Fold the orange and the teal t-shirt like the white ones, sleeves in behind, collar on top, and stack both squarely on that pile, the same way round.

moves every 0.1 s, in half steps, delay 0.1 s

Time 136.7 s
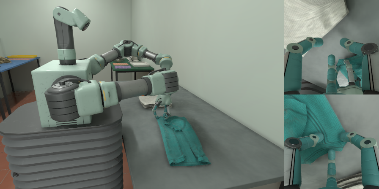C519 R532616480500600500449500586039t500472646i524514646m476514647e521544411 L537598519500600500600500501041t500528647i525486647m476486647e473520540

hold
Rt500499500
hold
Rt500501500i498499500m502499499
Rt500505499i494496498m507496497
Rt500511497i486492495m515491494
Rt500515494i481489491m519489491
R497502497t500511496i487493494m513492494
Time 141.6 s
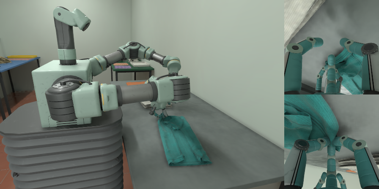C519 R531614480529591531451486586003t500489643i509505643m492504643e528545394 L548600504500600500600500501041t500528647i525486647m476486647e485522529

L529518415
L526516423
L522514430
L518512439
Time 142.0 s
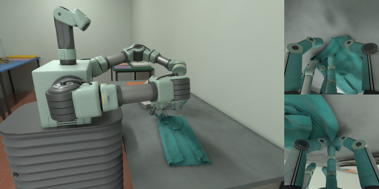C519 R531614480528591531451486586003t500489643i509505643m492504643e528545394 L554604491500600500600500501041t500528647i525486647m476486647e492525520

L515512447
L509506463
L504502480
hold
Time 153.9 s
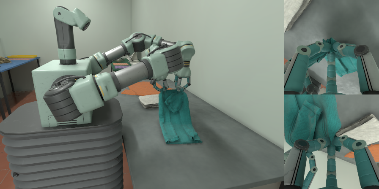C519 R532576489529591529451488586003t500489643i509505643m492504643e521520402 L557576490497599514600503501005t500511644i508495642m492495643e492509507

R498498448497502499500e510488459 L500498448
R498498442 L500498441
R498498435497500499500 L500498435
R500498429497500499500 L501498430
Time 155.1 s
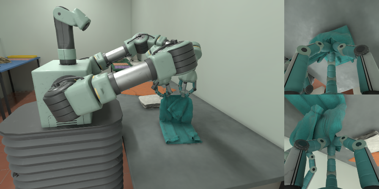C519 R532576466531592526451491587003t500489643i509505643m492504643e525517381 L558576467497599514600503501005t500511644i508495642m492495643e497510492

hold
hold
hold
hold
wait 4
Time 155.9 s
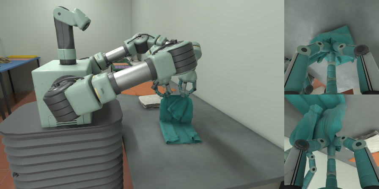C519 R532576466531592526451491587003t500489643i509505643m492504643e525516381 L558576467497599514600503501005t500511644i508495642m492495643e497510492

hold
R497490511 L499488515
R499482523 L498480532
R498476532 L498476545
R497480530 L497480543
R495486525 L496488533
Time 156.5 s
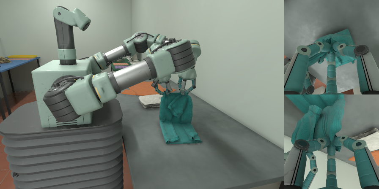C519 R533574470530592526451491587003t500489643i509505643m492504643e524516384 L558574472497599514600503501005t500511644i508495642m492495643e496508494

R499492515 L498492520
R498500507 L499500509
R498506501 L498506501
R497518497 L497518497
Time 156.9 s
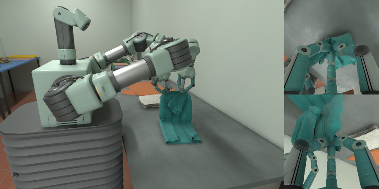C519 R532573472531592526451491587003t500489643i509505643m492504643e523515387 L558573475497599514600503501005t500511644i508495642m492495643e495508497

R498524494 L498526492
R498530492 L497530490
R499530492 L498530488
R498530488499500498500 L499530484
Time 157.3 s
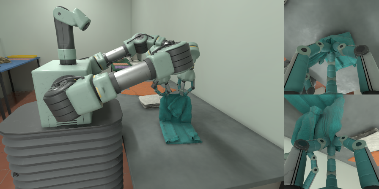C519 R532577472531592526451491587003t500489643i509505643m492504643e524517387 L558578474497599514600503501005t500511644i508495642m492495643e496510497

R499530484499500496500 L499530477497500499500
R498530475496500495500 L499528471
R500528466 L499528465496500499500
R502528460497500497500 L501528458
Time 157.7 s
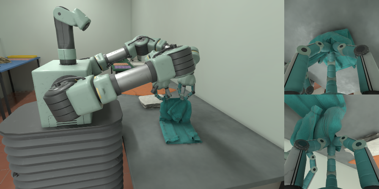C519 R533583469532591525451493587003t500489643i509505643m492504643e525520386 L558583471497599513600503501005t500511644i508495642m492495643e497513497

R502528453497502497500 L503530451496500499500
R502530449497502497500 L503528444
R503528444496502495500 L503528444
R503528442 L503528442497500499500
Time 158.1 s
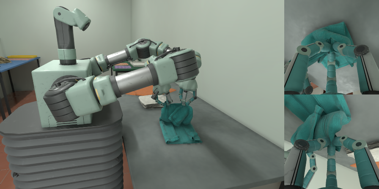C519 R533588461534591523452496587003t500489643i509505643m492504643e527522381 L559588463497599511600503501005t500511644i508495642m492495643e500516493

R503528442496500495500 L503528444
R504528446497500497500 L503530444495500497500
R502528449495500497500e505510463 L502528449
R504528453495500497500e504510465 L503528451495500497500
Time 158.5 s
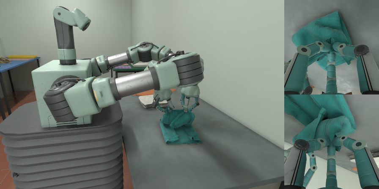C519 R534593452536591522452498587003t500489643i509505643m492504643e528524374 L560593453498600509600502501005t500511644i508495642m492495643e502520487

R501528456497500497500e502510468 L502528455496500499500e511526463
R501528458497500497500 L501528456496500499500
R501528458 L501526458496500499500
R501528456497500497500 L501526458495500497500
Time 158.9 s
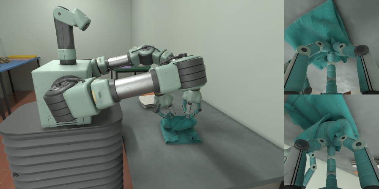C519 R535598445538590520452501587003t500489643i509505643m492504643e529525368 L561598446498600507600502501005t500511644i508495642m492495643e504524481

R501528458 L502526460495500497500
R501526458497502497500 L502526460495500497500
R502526460497502497500 L500526460495500497500
R501526458 L499526458493500498500
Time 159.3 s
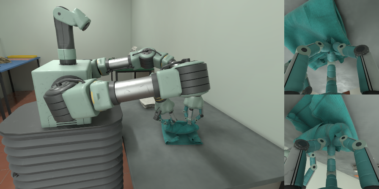C519 R536603437539590519452502588003t500489643i509505643m492504643e529528362 L561603439499600504600501501005t500511644i508495642m492495643e505528477

R501526458497500497500 L500526460
R501526458497500497500 L500526460494500500500
R500524462497500497500 L500524462496500499500
R500516473 L500516473
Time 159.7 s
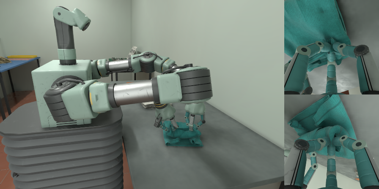C519 R537608430541590517452505588003t500489643i509505643m492504643e529531357 L562608431500600501600500501005t500511644i508495642m492495643e506532473

hold
hold
L497498503
hold
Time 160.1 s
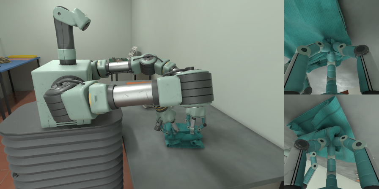C519 R537610427541590517452505588003t500489643i509505643m492504643e529532354 L562610429500600500600500501005t500511644i508495642m492495643e507535470

hold
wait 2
L495498504
hold
hold
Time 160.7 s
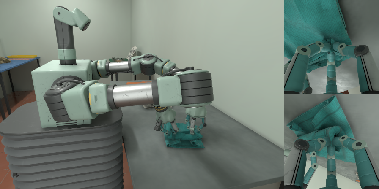C519 R537610427541590517452505588003t500489643i509505643m492504643e529532354 L562610429500600500600500501005t500511644i508495642m492495643e507535470

hold
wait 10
R497476505e497484499 L497476505
R499456509503500501500e493472498 L498454507502500499500
R499436517503500503500e491462499 L500434513504500501500
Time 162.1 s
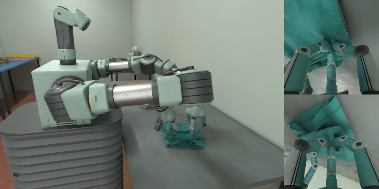C519 R537608428541590517452505588003t500489643i509505643m492504643e529532354 L562609429500600500600500501005t500511644i508495642m492495643e507535470

R498432521504500505500e491464499 L499430517
R500432525e492466502 L498434521504500501500
R501434529503498503500e492468509 L498436526504500501500
R502438533503498503500e493470511 L499438530504500501500
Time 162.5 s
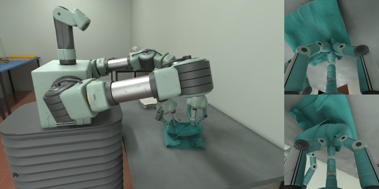C519 R537598431539590519452502588003t500489643i509505643m492504643e527525354 L563598432499600503600501501005t500511644i508495642m492495643e505528470

R501438537506500504500e494472514 L500438532504500501500
R501438542506500504500 L501438537504500501500
R502436546506500504500 L501436542
R504434553504498505500 L502434552
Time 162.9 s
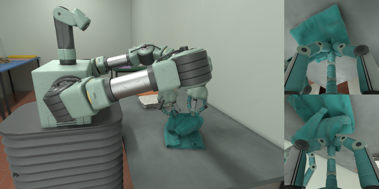C519 R538588437537591521452499588003t500489643i509505643m492504643e526520356 L563588437499600505600501501005t500511644i508495642m492495643e504522471

R505434561504498505500 L502434560503500501500
R506436570506498504500 L505436568
R504442572506500504500 L504444570504500501500
R504454570506500504500 L502454571
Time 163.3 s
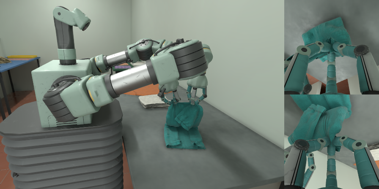C519 R539577447534591524451495587003t500489643i509505643m492504643e525515363 L564578447498600506600502501005t500511644i508495642m492495643e502517474

R503466568506500504500 L500468567
R502482565 L500482565502500499500
R501496563503500503500 L497496564501500497500
R499508561503500501500 L497508562
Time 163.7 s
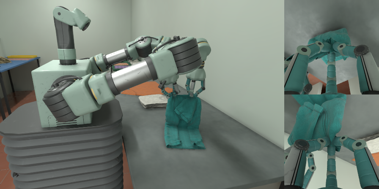C519 R540572458531591526451492587003t500489643i509505643m492504643e525514372 L565573458499600508600501501005t500511644i508495642m492495643e501513480

R496514560 L494514561499500496500
R496520560504500499500 L496520560499500496500
R496524558 L494524559498500494500
R497528556 L496528558
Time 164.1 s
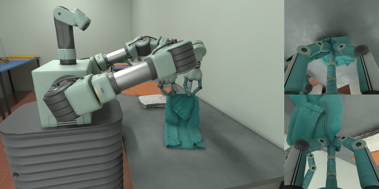C519 R540575469531591527451490587003t500489643i509505643m492504643e525516381 L565575468500600508600499501005t500511644i508495642m492495643e499513489

R497530556504500501500 L496530558499500496500
R496532554 L496532558499500496500
R496532554 L495532556498500494500
R496530554502500499500 L494532554
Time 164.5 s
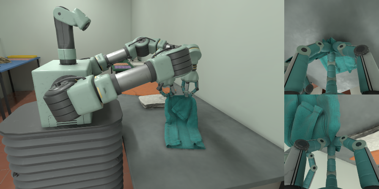C519 R540581478530591529452488587003t500489643i509505643m492504643e525521390 L565581478503600507600497501005t500511644i508495642m492495643e498514498

R496530554 L494532554496500495500
R496532552504500499500 L494532554496500495500
R496536552 L494534554496500495500
R495538550 L494536552496500495500
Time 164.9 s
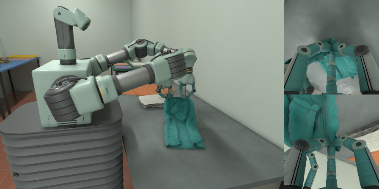C519 R539586487530591530451488587003t500489643i509505643m492504643e524525399 L565587487506600505600494501005t500511644i508495642m492495643e496517507

R495540550501500497500 L494540552496500495500
R494542548501500497500 L494542552496500493500
R494540546503500497500 L494540548
R495528531 L496528533
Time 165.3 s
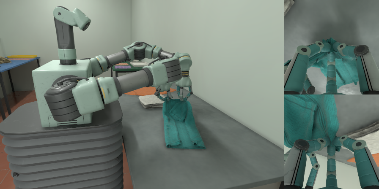C519 R539594496531590530451488587003t500489643i509505643m492504643e522531407 L564594496509600502600491501005t500511644i508495642m492495643e493521516

hold
R498502501 L499502503501500497500
hold
hold
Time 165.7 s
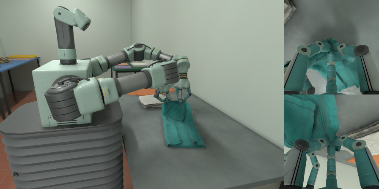C519 R539597499532590531451487586003t500489643i509505643m492504643e520535411 L564597500510599502599490501005t500511644i508495642m492495643e492524519

L497496497500500500500
hold
hold
hold
hold
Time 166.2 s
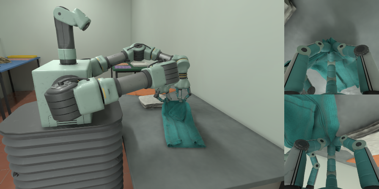C519 R539597499532589531451487586003t500489643i509505643m492504643e520535411 L564597500510599502599490501005t500511644i508495642m492495643e492524520

R499490484 L499490484501500502500
R499484471498500501500e507484481 L499484471503500503500
R500478460 L499478458
R501478456 L500478454505500503500
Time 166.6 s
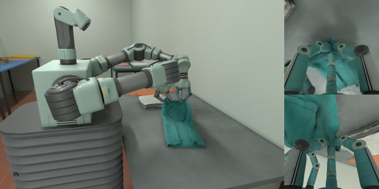C519 R539595497532590531451487586003t500489643i509505643m492504643e521534409 L564596497509600503600491501005t500511644i508495642m492495643e493523518

R500478454499500503500 L500478454504500505500
R498478454 L500480454504500505500
R498480454 L499480452504500505500
R497480453498500501500 L497480453504500505500
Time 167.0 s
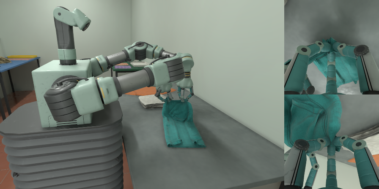C519 R539592490531590530451487586003t500489643i509505643m492504643e523530403 L565593490506600505600494501005t500511644i508495642m492495643e495521512

R499480452498500501500 L497478453506500504500
R499478452 L499478450
R497480453498500501500 L499480450505500503500
R497480451498500501500 L498482448503500503500
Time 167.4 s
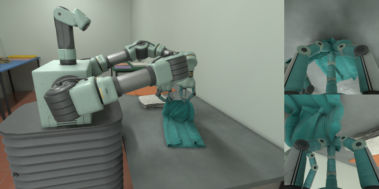C519 R539589482531590530451488587003t500489643i509505643m492504643e525527396 L565589482504600508600496501005t500511644i508495642m492495643e497519505

R497480451 L498482448504500505500
R498480448498500501500 L496480449504500505500
R498480448497500499500 L498480448504498505500
R498482448496500499500 L496480447504498505500
